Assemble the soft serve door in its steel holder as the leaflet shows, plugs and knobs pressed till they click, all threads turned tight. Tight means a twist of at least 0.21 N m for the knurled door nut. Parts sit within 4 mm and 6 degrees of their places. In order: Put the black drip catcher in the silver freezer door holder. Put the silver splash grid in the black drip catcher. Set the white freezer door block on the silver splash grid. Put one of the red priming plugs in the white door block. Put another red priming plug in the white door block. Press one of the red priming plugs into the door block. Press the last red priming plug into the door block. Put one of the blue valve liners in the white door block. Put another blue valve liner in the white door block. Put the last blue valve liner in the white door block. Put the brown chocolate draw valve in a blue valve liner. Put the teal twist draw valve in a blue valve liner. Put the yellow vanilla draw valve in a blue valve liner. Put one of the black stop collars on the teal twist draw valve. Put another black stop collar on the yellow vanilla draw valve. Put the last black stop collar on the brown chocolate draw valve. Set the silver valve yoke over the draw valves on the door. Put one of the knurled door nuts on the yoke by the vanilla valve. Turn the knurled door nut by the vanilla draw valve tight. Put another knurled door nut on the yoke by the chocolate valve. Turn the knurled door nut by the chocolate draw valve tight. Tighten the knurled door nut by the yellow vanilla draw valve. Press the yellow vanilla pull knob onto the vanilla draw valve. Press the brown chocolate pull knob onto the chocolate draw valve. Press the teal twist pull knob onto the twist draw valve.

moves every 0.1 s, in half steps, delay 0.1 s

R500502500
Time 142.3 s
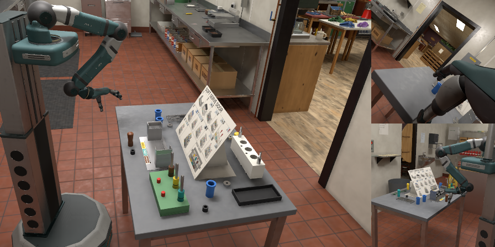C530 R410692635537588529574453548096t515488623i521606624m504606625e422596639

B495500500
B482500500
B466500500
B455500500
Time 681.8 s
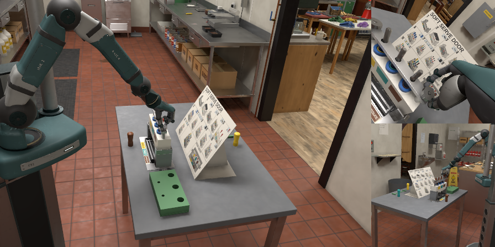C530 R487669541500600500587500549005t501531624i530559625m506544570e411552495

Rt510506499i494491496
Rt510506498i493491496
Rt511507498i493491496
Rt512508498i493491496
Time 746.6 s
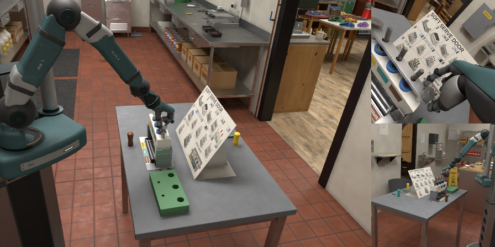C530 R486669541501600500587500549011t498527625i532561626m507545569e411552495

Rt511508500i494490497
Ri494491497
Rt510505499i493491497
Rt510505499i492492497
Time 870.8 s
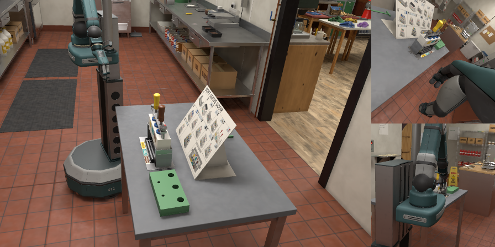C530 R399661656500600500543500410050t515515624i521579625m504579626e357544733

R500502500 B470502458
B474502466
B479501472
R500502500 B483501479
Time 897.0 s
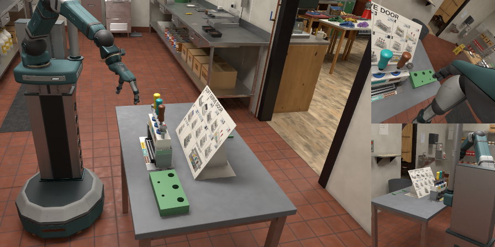C530 R448638546499600500577500437096t515488623i521602626m504606625e357563615

done
